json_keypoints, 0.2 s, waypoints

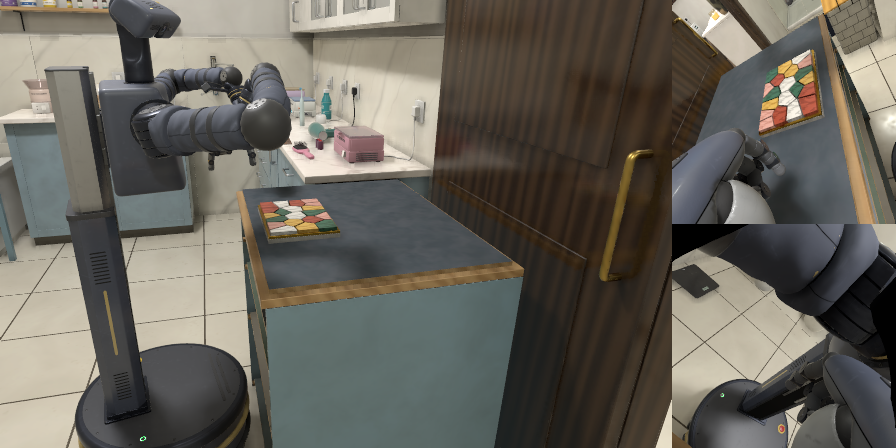R 223 -229 1053, 3 0 -100, -100 6 -3, 60, tips 15 -4 124, 15 97 125, 6 43 74, -10 40 66, -21 40 59. L 360 165 1024, 0 0 -100, -22 97 0, 40, tips 15 -9 125, 15 -85 126, 7 -44 74, -10 -41 66, -21 -39 60. Base. Camera -26 -1372 1334, 40 84 -36, 91 -42 1
{"right": {"points": [219.3, -228.6, 1172.5, 262.9, -231.5, 1053.9, 183.6, -227.0, 1051.3], "thumb": [15.0, -4.1, 124.4], "index": [15.1, 97.4, 125.4], "middle": [6.1, 43.4, 74.3], "ring": [-9.8, 40.3, 66.1], "little": [-21.1, 39.8, 58.8]}, "left": {"points": [359.6, 165.1, 1144.1, 353.0, 194.5, 1024.2, 366.4, 136.3, 1024.0], "thumb": [14.6, -9.4, 124.6], "index": [14.6, -84.5, 125.6], "middle": [6.6, -43.8, 74.2], "ring": [-10.1, -40.7, 65.7], "little": [-21.4, -38.9, 59.8]}, "base": [0.0, 0.0, 0.000]}

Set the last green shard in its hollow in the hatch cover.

{"right": {"points": [203.1, -233.0, 1202.6, 243.6, -235.6, 1082.8, 163.7, -231.1, 1082.4], "thumb": [15.1, -4.4, 124.3], "index": [15.2, 97.5, 125.4], "middle": [6.1, 43.3, 73.6], "ring": [-9.8, 40.3, 66.3], "little": [-21.3, 38.8, 59.7]}, "left": {"points": [359.2, 165.8, 1144.5, 352.8, 195.2, 1024.5, 365.8, 136.7, 1024.4], "thumb": [14.7, -7.9, 124.5], "index": [14.7, -84.7, 125.7], "middle": [6.6, -43.8, 74.3], "ring": [-10.2, -40.8, 65.4], "little": [-21.1, -39.1, 59.5]}}
